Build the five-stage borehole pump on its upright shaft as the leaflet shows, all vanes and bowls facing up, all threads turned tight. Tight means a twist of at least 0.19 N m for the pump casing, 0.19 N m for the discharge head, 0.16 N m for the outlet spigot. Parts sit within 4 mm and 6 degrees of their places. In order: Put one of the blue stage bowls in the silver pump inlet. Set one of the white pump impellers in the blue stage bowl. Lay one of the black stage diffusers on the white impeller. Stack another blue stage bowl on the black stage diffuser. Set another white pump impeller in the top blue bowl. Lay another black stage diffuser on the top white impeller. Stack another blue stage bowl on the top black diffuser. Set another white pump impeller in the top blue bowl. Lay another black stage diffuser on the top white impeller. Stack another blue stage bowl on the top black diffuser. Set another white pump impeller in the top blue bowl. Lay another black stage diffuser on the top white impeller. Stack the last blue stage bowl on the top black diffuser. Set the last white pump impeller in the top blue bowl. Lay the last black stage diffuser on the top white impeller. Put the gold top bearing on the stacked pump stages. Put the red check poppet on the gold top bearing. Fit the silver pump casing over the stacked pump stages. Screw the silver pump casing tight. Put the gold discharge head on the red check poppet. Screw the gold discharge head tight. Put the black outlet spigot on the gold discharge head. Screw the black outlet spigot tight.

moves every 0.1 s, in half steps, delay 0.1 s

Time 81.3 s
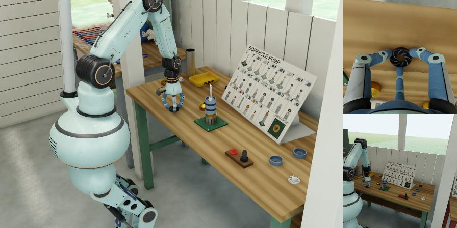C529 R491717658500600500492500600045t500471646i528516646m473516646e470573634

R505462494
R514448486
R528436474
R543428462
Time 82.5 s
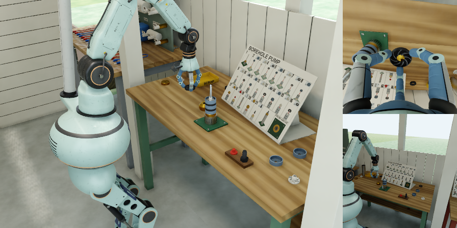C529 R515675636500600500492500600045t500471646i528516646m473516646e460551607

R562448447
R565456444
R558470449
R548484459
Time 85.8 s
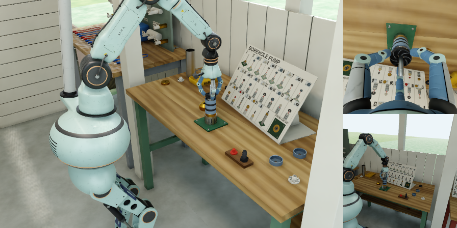C529 R535680619500600500492500600050t500469646i530517646m471517647e473559603

R498436499t500485500i510506500m489506499
R500442500t500490500
R502456501m497501500
R500474500
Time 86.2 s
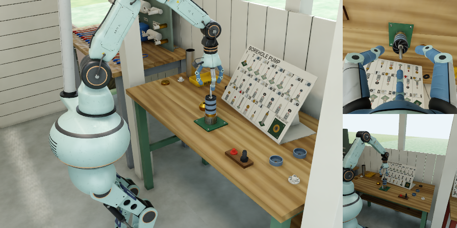C529 R535667619501600500492500600076t500454647i540523646m460523646e467553602

R500490500
hold
hold
hold
B500498500
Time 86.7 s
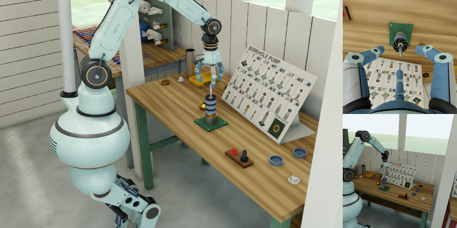C529 R535664619500600500492500600077t500454647i541523646m459523647e465552601

B501496502
B503492504
B505488506
B506483508
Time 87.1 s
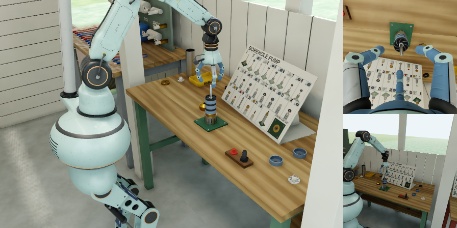C529 R537664618500600500491500600077t500454647i541523646m459523647e468552599

R501500498 B507480510
B508476511
B509473513
B510470515
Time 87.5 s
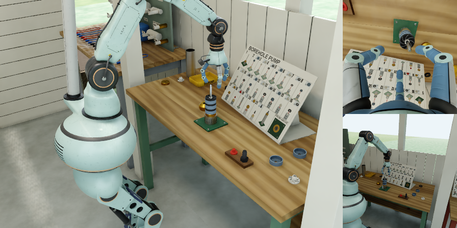C529 R542664616500600500489500599077t500454647i541523646m459523647e473552596

B511468516
B511465517
B512464518
B513463518
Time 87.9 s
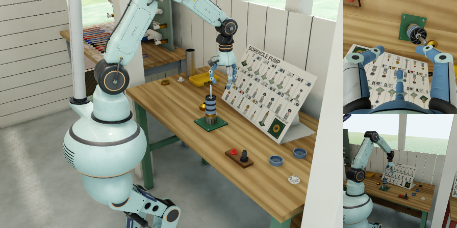C529 R552664612500600500484500599077t500454647i541523646m459523647e484552589

B513462518
B513462518
B513462519
B513463518
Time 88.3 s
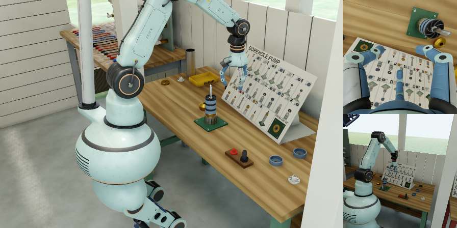C529 R563664608500600500479500598077t500454647i541523646m459523647e497552581

B513464518
B512466517
B511468516
B510470514
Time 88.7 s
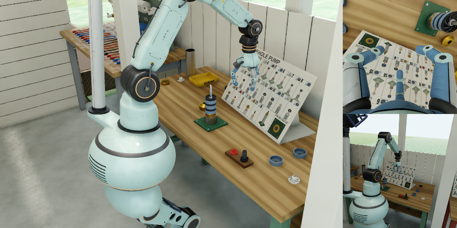C529 R575664605500600500474500596077t500454647i541523646m459523647e509552575

B509473513
B508476512
B506480510
B505484508
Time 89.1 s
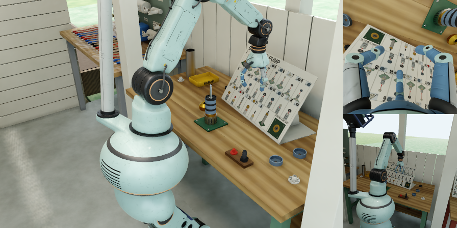C529 R584664603500600500470500595077t500454647i541523646m459523647e520552570

B504488506
B503491504
hold
hold
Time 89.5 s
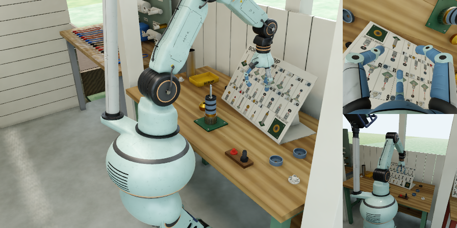C529 R588664602500600500468500595077t500454647i541523646m459523647e524552568

hold
hold
hold
R506500489
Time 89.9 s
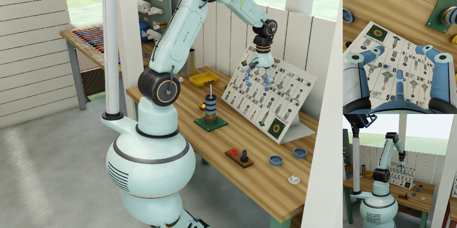C529 R588664602500600500468500595077t500454647i541523646m459523647e524552568

R512500479
R523500462
R532502444
R542508424
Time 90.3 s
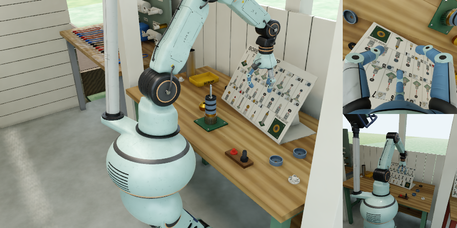C529 R590664597500600500468500595077t500454647i541523646m459523647e526552566

R550516412
R552528409
R551538413
R547550418
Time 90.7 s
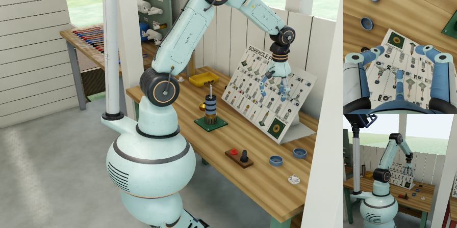C529 R600668580500600500468500595077t500454647i541523646m459523647e532555561

R542560424
R540572430
R535580436
R533584442
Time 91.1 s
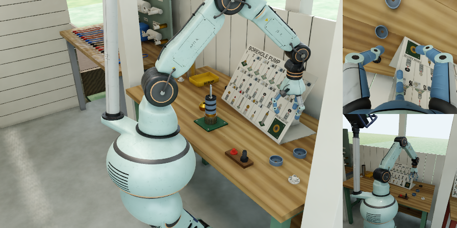C529 R610681563499600500468500595077t500454647i541523646m459523647e543562556

R531586445
R526574454
R520558465
R513538477
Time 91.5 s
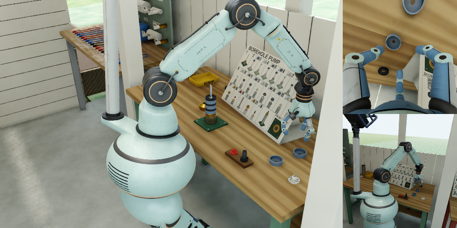C529 R617700550499600500468500595077t500454647i541523646m459523647e557576550

R508524486
hold
R501504498
R500500500
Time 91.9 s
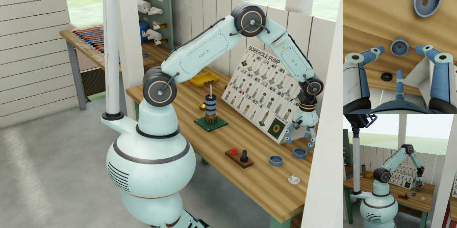C529 R618704547500600500468500595077t500454647i541523646m459523647e558578549

hold
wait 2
R499500502
R496500502
hold
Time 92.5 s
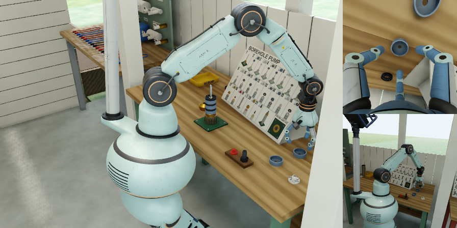C529 R618704547500600500468500595077t500454647i541523646m459523647e558578550

R500500500
hold
hold
R498522496t500505500i496498500m504498500
R498544493
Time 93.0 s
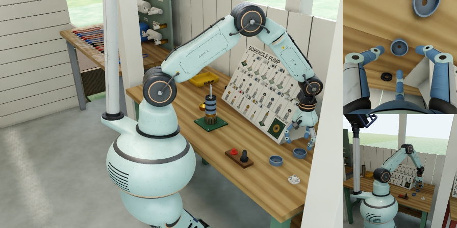C529 R618706547500600500468500595076t500454647i540523646m460523647e559579549

R499552494t500505500i496498500m504498500
R500544497t500505500i496498500m504498500
R498530499t500505500i496498500m504498500
R498518499t500505500i496498500m504498500
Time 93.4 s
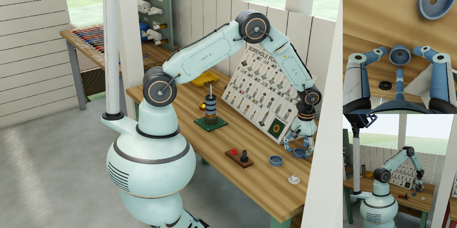C529 R618715546500600500468500595066t500460647i536521646m464521647e562584549

R500508500t500505500i496498500m504497500
Rt500505500i496498500m504497500
Rt500505500i496497500m505497500
Rt500505500i496497500m505498500
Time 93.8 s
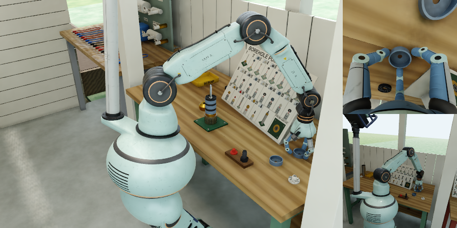C529 R618716546500600500468500595054t500467647i531518646m469518647e563586549

Rt500505500i496498500m505498500
Rt500502500i496498500m505497500
Rt500503499i496498499m504498499
Rt500506498i492495498m508495497
Rt500510496i487493495m513493495
